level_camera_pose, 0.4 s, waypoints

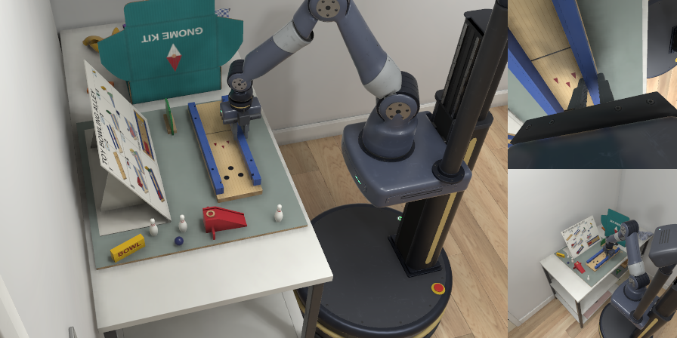R -8 1350 1402, 0 100 0, 96 0 27, 21. Base. Camera 1409, 2 73 68, 100 -2 0
R498837600500600500596500527021 B500500500

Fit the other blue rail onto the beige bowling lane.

R498839600499600501596500528000
